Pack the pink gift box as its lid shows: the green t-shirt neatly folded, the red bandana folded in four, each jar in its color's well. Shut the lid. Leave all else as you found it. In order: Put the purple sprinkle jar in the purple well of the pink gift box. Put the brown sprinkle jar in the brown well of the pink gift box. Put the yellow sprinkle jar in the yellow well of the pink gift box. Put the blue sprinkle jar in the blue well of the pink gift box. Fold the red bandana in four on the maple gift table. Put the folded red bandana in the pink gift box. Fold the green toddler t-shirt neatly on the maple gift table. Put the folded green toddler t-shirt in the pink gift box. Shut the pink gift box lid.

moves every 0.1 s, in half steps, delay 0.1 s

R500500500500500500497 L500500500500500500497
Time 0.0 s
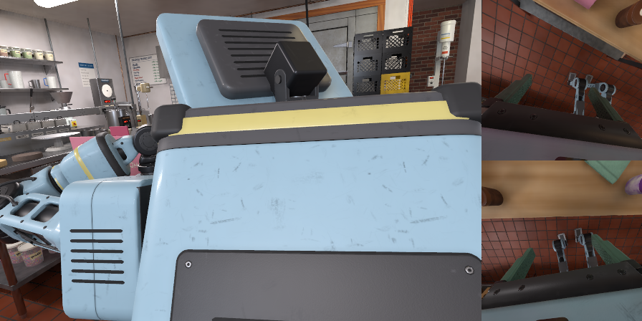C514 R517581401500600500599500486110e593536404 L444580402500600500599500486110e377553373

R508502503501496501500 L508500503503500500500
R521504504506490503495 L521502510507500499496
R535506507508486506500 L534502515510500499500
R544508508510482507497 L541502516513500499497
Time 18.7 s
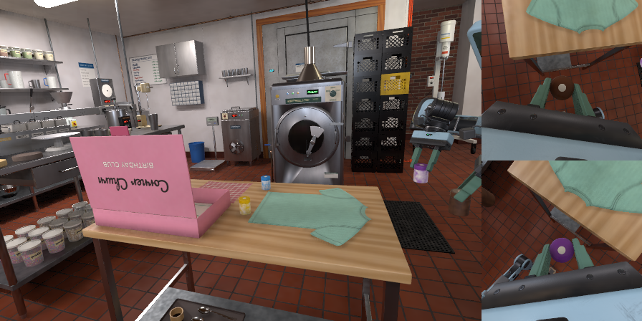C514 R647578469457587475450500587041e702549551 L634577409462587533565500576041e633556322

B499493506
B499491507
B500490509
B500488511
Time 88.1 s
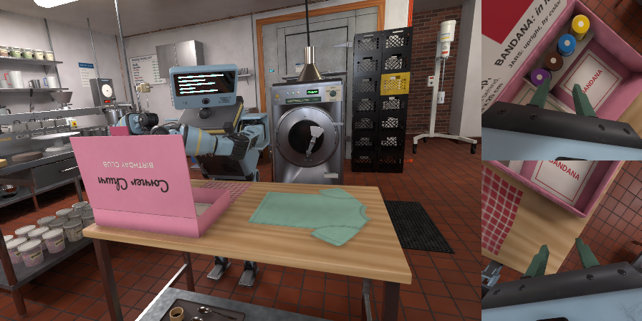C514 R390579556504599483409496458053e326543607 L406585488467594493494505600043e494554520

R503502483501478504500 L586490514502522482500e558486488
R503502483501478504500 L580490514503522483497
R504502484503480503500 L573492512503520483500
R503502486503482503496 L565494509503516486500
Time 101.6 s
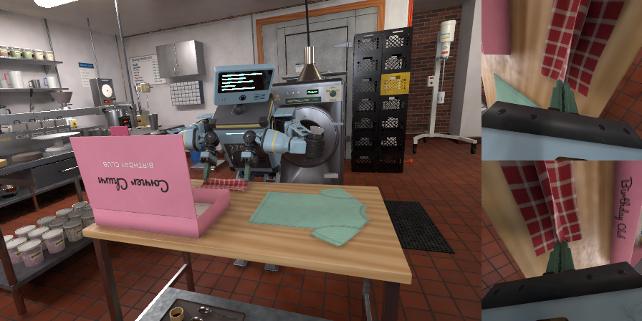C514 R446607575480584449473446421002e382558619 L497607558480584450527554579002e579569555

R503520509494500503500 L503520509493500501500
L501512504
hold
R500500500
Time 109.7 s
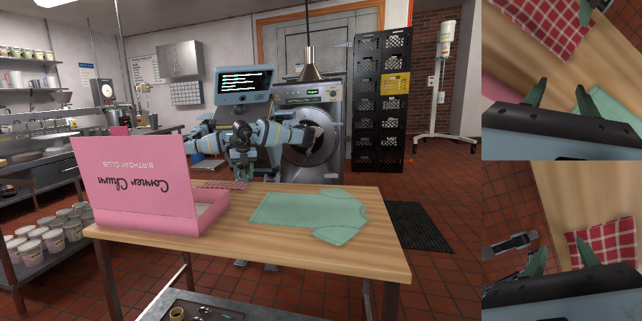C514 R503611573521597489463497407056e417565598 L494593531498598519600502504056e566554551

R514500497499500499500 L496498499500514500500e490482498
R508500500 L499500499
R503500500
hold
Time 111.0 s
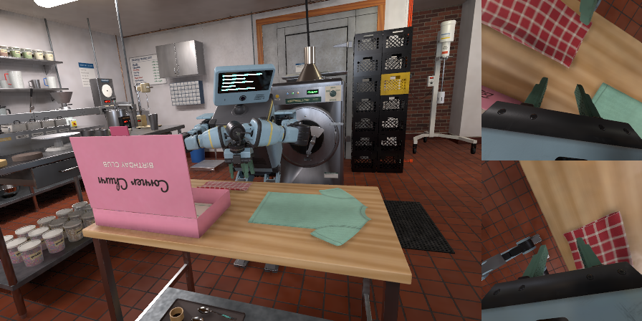C514 R503603573518597486447498415056e418560597 L489594534502598520599501489053e560552551

R489500500503522503500 L481502515501508501500
R484502501501526501500 L481502515501508501500
R482502501501528501500 L484502515501508499500
R480502503501528501500 L483502517501508499497
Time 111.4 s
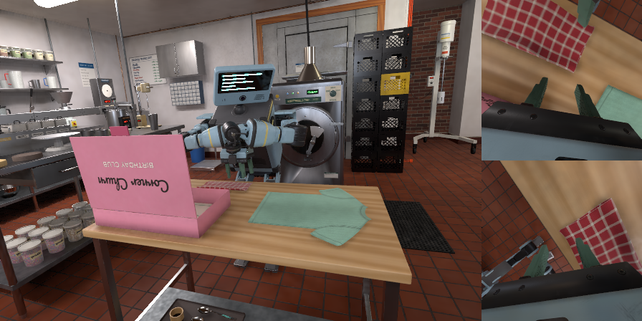C514 R500603573514598485433498426053e417560597 L485594538503598520599501483053e556552551

R479500501501530501500 L483504514500506500500
R479500501500532500500 L483506514500506500500
R476502501500532500500 L483508517
R475502503500532500497e483494505 L483508517501504499500
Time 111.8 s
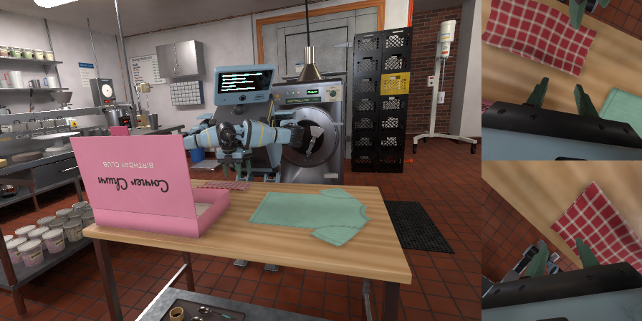C514 R496603573509598483418498443053e415560598 L482595541504598521598500478050e553553551

R473502501500534500497 L481508515503506500500
R473502501500534500500 L480510517
R473504501500534500500 L481512518500504500500
R473502501500532500500 L481512518500506500500
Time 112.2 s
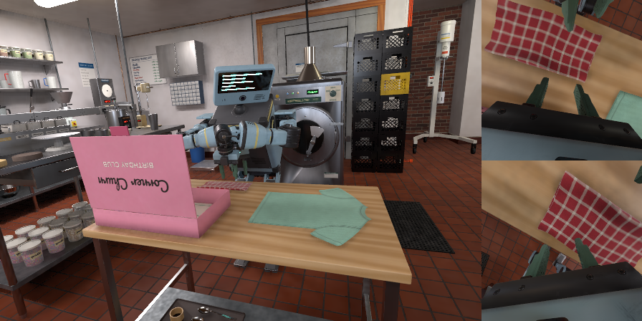C514 R490604574505598481406498466050e411560599 L478597545505597522597500475050e549555552

R475502503500532500500 L481512518501506499500
R473502501497532500500 L481514518501504499497e483500503
R473502501497532500500 L483514517501502499497
R475502503499530499497 L483512517500504500500
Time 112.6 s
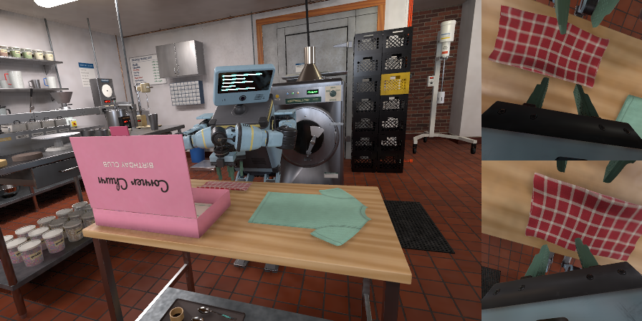C514 R484604574501598479401498490050e408561601 L474600549507597522596500471047e545555552

R476502501499528499500 L483512517
R477502500497526500500 L484512515500504500500
R480502500497526500500 L486512514
R482502501499524499500 L487512513503502500500
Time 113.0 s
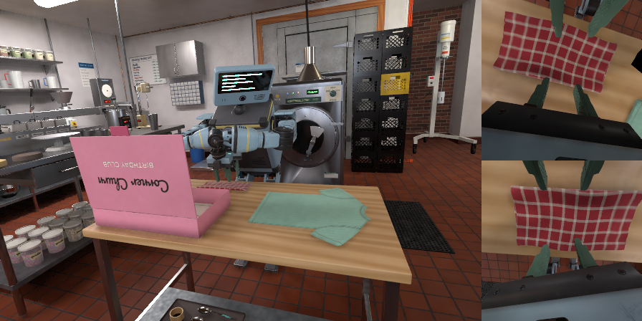C514 R479605574497597478401499511047e405562602 L470602552508597522595500469047e542557553

R483500503499520499500 L489510511503502500500
R484500501497518500500e489496506 L487508510500502500500
R489502500497514500500e493494504 L490506507500502500500
R492502500499512499500 L494504506500502500500
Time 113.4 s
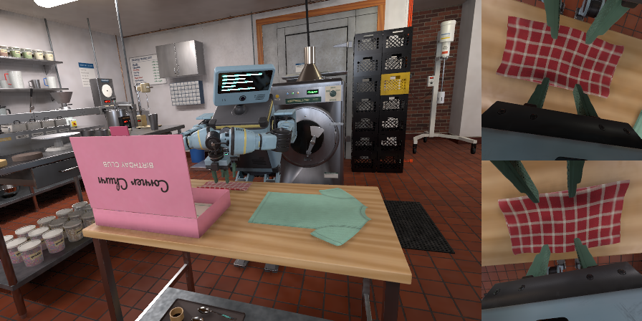C514 R475605574494597477403500526047e403562603 L467604555508597523595500467047e539558554

R494500500 L497504503
R497500500
L499500501
hold
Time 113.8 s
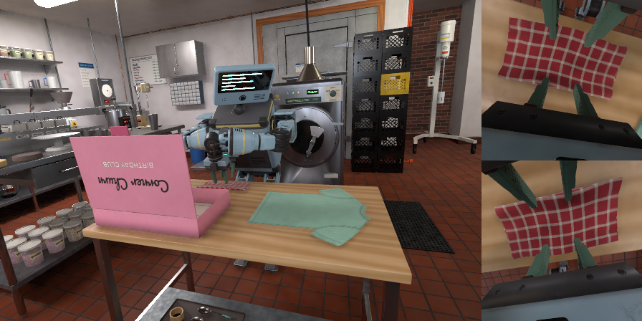C514 R474605574494597477405501530047e403562604 L467605555508597523594500467047e539558554

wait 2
R500504500 L500504500
R501508499500502500500 L501508501
R501512499500504500500 L501512501
R501514499 L501514501
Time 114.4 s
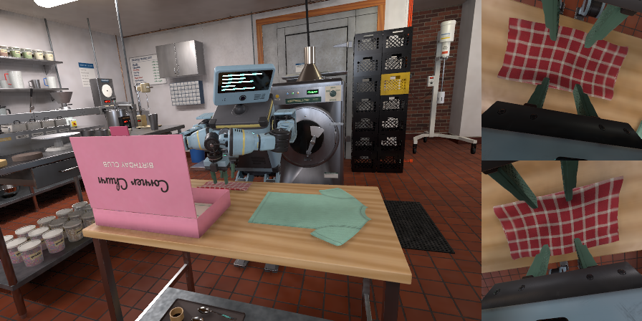C514 R474606574494597477405501531047e403563603 L467606555508597523594500467047e539559554

R501514499500502503500 L500516503
R501514499500504503500 L500516503
R501514499 L501514501
R500512500 L501512501
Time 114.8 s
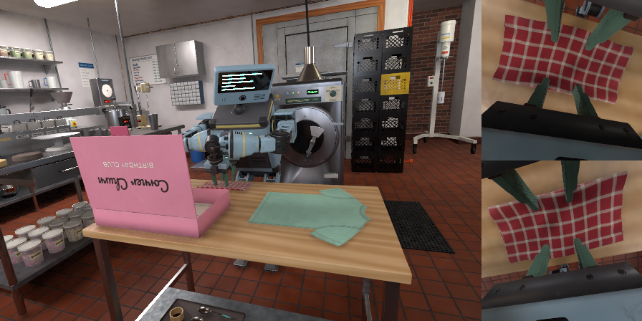C514 R475609574492597477406500533047e404564603 L467609556508597523594500467047e539561554

R500510500 L501510501
R499508499 L500508500500500500497
R499508499 L500508500500500500508
R500508500 L500508500
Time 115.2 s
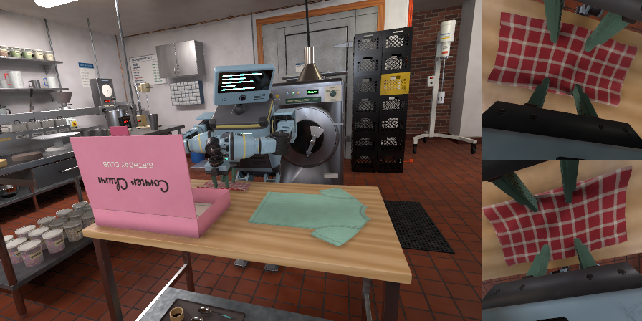C514 R475611574492597477406500533047e404565603 L467611556508597523594500467044e540562554

R500506500 L500508500
R500504500500500500497
R500506500 L500504500
hold
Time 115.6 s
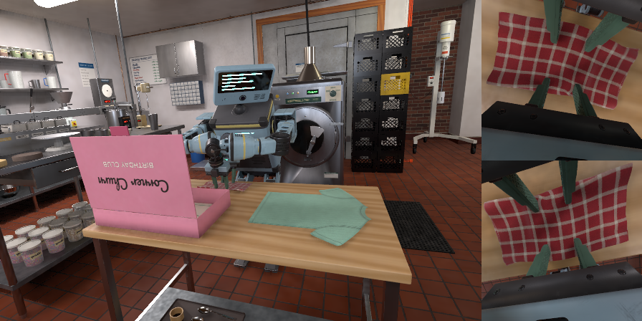C514 R475612574492597477406500533045e404566603 L467612556508597523594500467045e540562554

hold
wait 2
R500506500501500499494 L500504500500500500494
hold
hold
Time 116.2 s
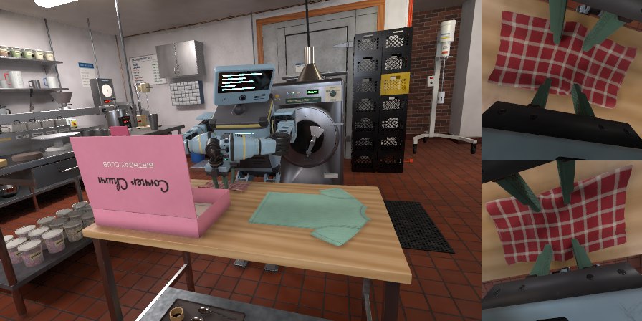C514 R475612574492597477406500533039e404566604 L467612556508597522594500467039e540562554

hold
R500506500500500500494 L500504500500500500494
hold
hold
